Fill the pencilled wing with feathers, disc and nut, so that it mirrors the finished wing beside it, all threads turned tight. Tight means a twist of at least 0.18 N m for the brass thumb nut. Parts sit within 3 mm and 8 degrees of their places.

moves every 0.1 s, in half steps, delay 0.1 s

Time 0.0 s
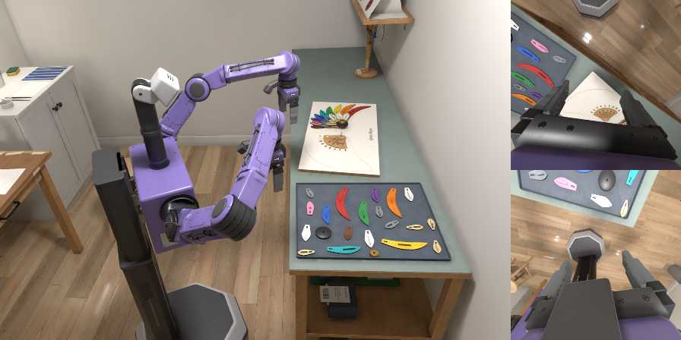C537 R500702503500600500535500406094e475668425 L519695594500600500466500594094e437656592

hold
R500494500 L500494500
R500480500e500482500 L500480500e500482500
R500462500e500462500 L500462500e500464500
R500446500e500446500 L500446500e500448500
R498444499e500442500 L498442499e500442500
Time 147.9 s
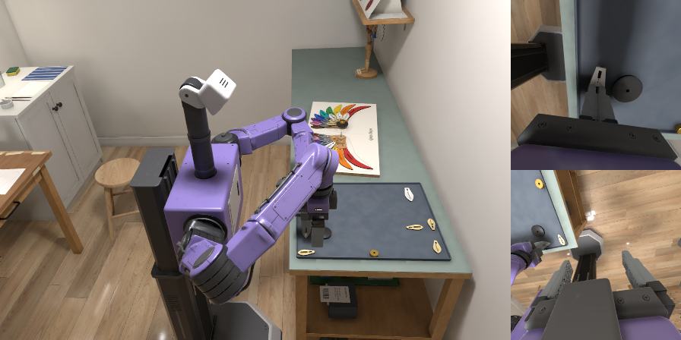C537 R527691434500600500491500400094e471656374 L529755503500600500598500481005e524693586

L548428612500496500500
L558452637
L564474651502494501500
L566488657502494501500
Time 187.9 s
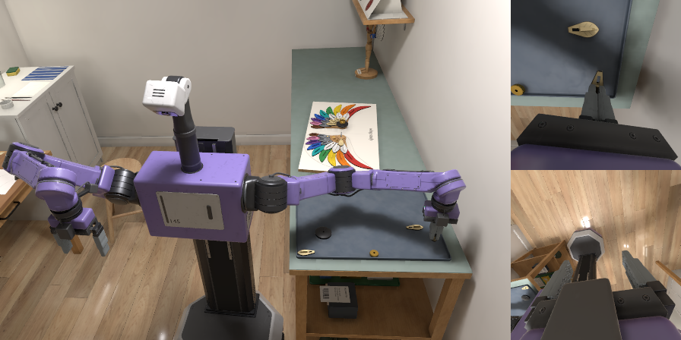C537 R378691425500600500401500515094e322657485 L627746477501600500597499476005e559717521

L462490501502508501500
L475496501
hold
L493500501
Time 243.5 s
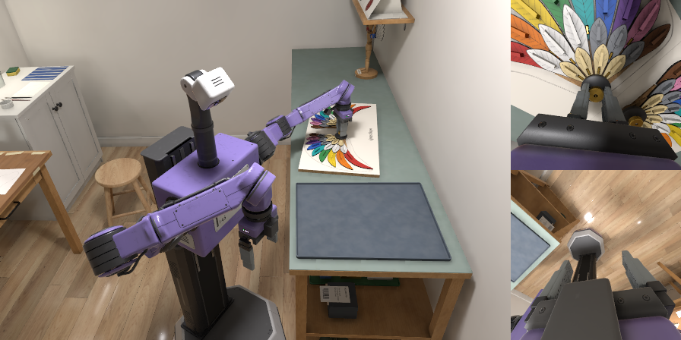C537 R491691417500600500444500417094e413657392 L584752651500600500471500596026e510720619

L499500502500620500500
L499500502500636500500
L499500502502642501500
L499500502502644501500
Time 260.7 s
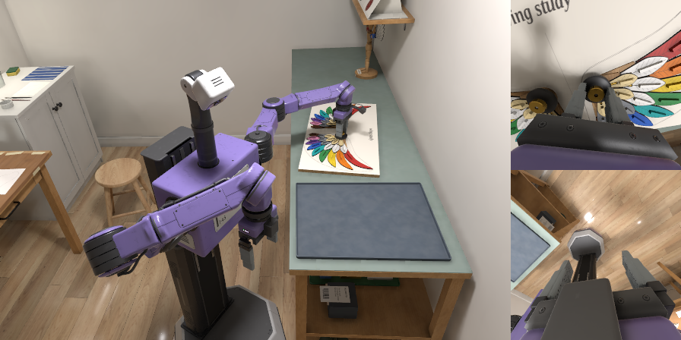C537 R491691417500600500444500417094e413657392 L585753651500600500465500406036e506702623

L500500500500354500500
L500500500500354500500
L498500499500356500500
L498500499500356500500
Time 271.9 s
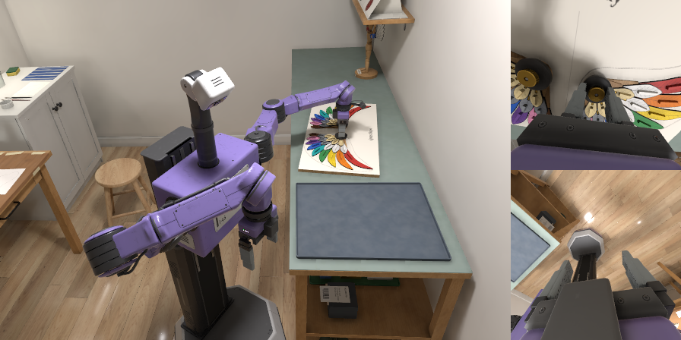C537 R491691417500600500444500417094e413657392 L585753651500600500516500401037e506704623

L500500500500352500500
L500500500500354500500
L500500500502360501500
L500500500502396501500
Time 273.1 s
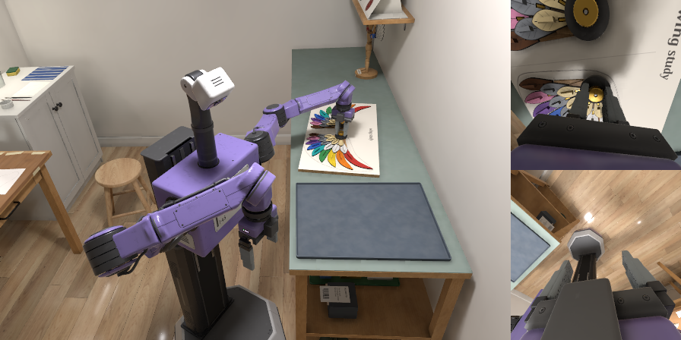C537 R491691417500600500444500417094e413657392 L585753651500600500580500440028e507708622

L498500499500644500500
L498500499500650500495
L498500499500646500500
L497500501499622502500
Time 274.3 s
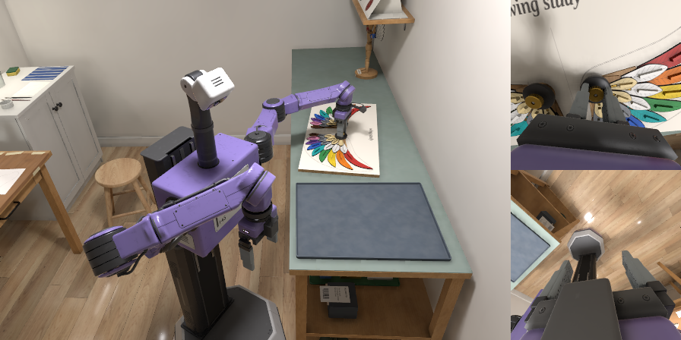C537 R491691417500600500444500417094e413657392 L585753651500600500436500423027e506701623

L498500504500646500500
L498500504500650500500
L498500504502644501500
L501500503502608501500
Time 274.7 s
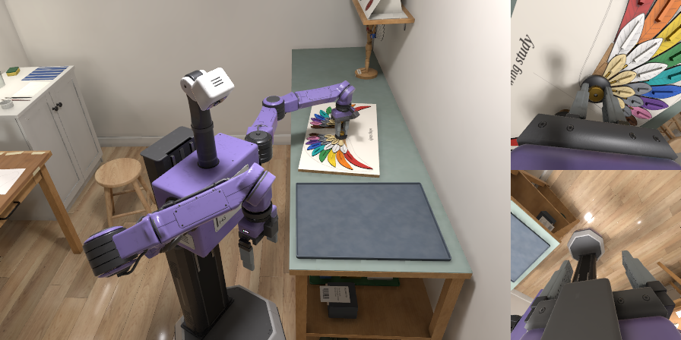C537 R491691417500600500444500417094e413657392 L585753651500600500400500490027e506699623

hold
L500500500
L500500500500486500500
hold
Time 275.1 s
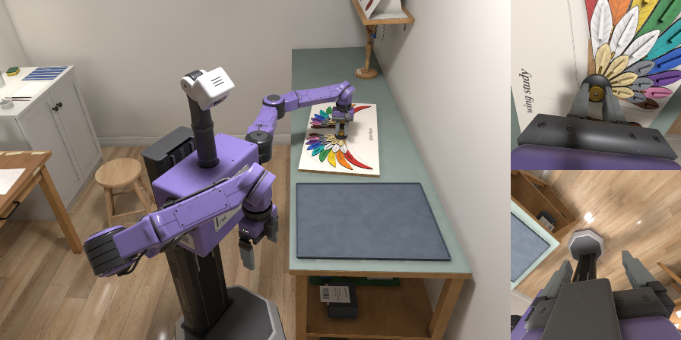C537 R491691417500600500444500417094e413657392 L585753652500600501401500515027e506698623

hold
hold
hold
L499500497498486499510
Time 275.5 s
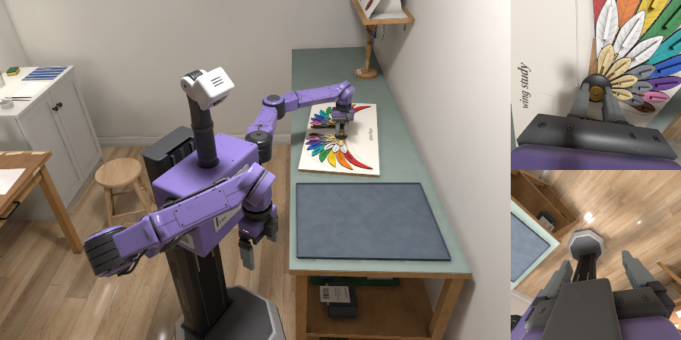C537 R491691417500600500444500417094e413657392 L585753652500600500400500507027e506698623

L500500496498470499500
L499500497498436499500
L499500497500402500500
L500498500500376500500
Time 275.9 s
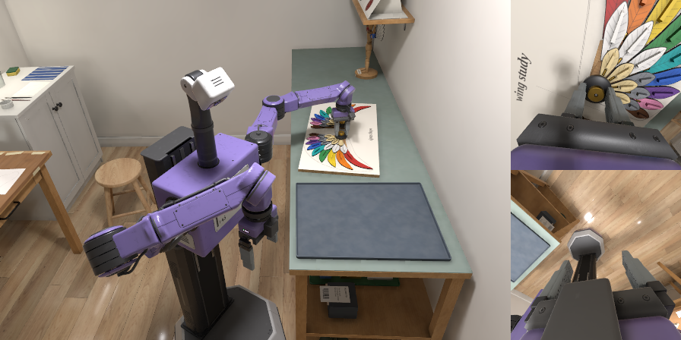C537 R491691417500600500444500417094e413657392 L585753651500600500404500472037e506699623

L500500500500362500500
L500500500500356500500
L501500498500362500500
L500500500500398500500
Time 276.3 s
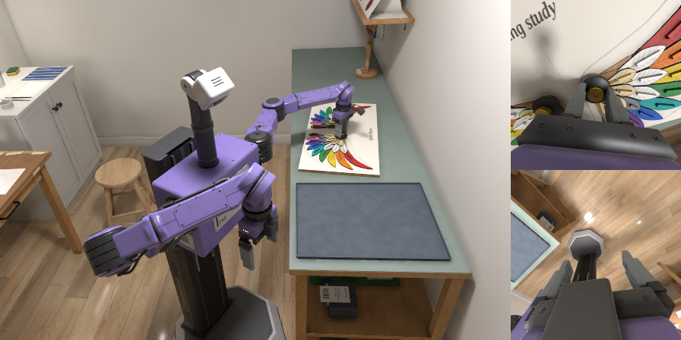C537 R491691417500600500444500417094e413657392 L585753651500600500448500414037e506702623

L500500500500440500500
hold
hold
hold
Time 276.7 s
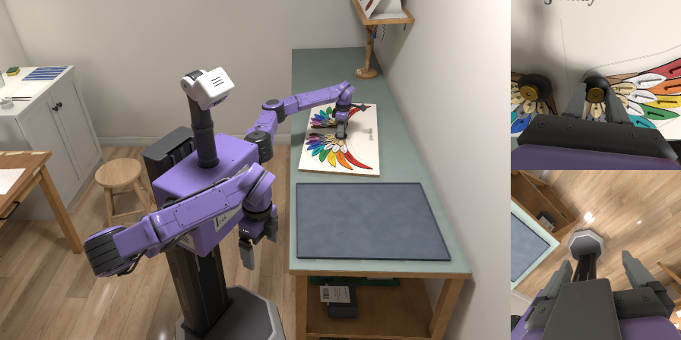C537 R491691417500600500444500417094e413657392 L585753651500600500464500407037e506703623

hold
L500498500500520500464
L500498500500536500500
L500498500500536500500
hold
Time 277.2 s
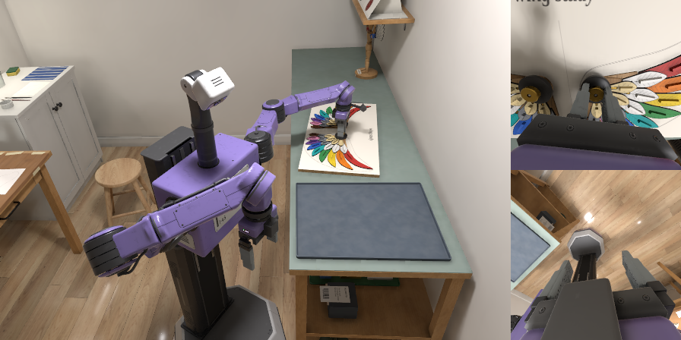C537 R491691417500600500444500417094e413657392 L585753651500600500455500411026e506703623

hold
hold
hold
hold
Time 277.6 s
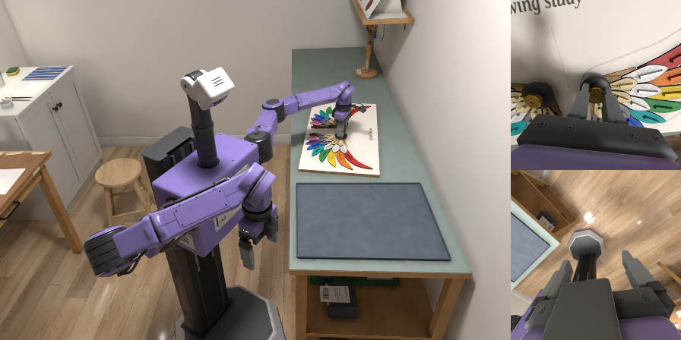C537 R491691417500600500444500417094e413657392 L585753651500600500450500414026e506703623

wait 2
L500498500500504500519
hold
L498500499500502500500
hold
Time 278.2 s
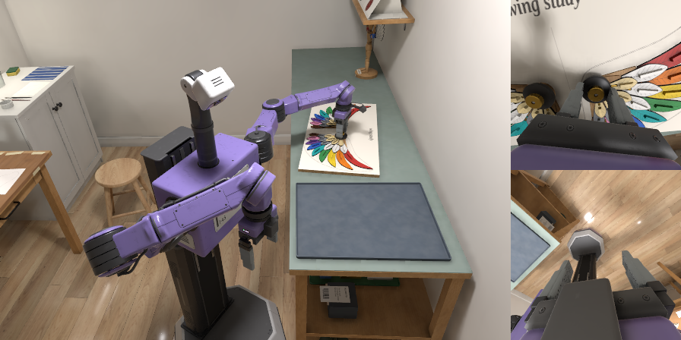C537 R491691417500600500444500417094e413657392 L585753651500600500448500414045e506703623

L498490499
L500468500
L499440493
L494410479
L488398452
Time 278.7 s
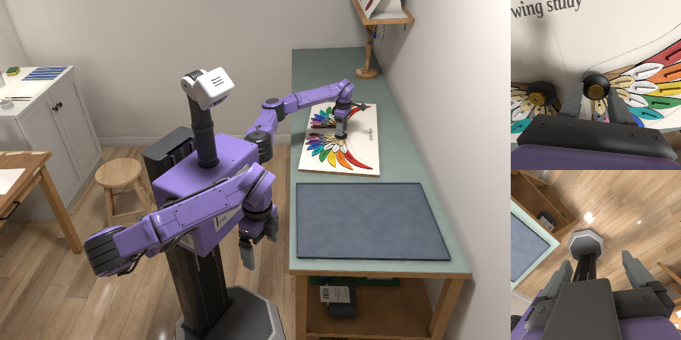C537 R491691417500600500444500417094e413657392 L585748651500600500448500414045e506700623

L478402418
L470422388
L466446365
L465468363
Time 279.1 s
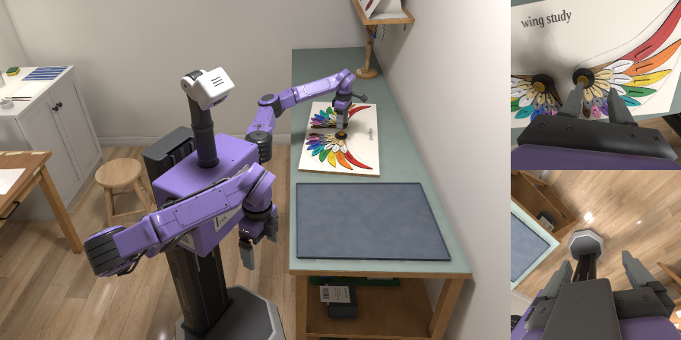C537 R490691417500600500444500417094e413657392 L581733636501600500448501414045e500697624

L467484372
L471494395499500502500
L479498421
L485500448
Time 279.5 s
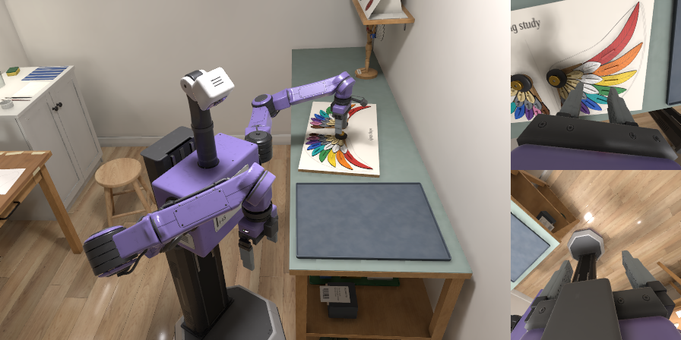C537 R491691417500600500444500417094e413657392 L577731620501600501448501414045e495698624

L492502471
hold
hold
hold
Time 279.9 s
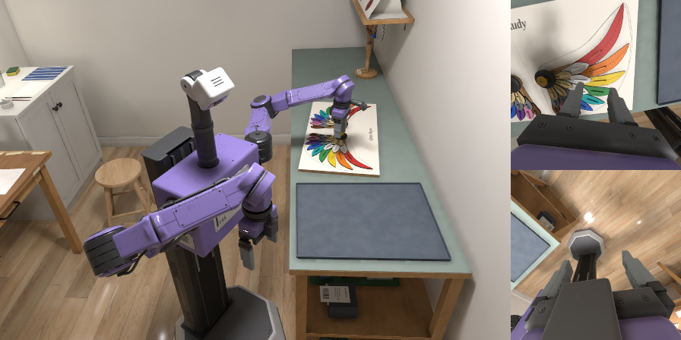C537 R491691417500600500444500417094e413657392 L575731615500600500448500414045e495699624

hold
hold
hold
hold
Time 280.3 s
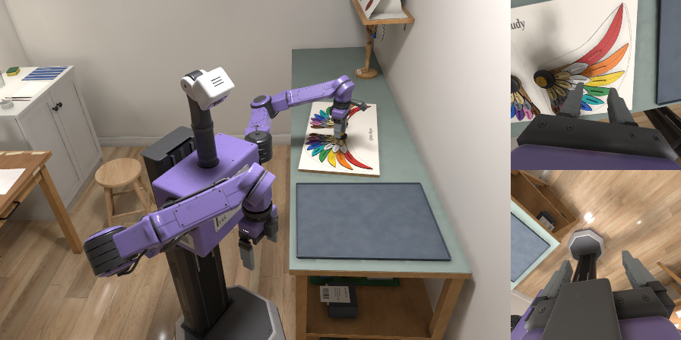C537 R491691417500600500444500417094e413657392 L575731615500600500448500414045e495699624

hold
hold
hold
hold
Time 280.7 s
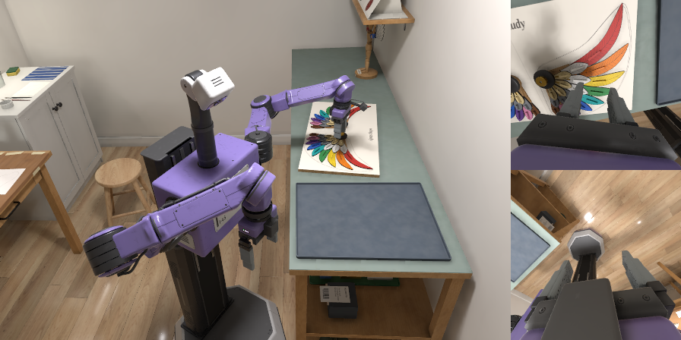C537 R491691417500600500444500417094e413657392 L575731615500600500448500414045e495699624

done
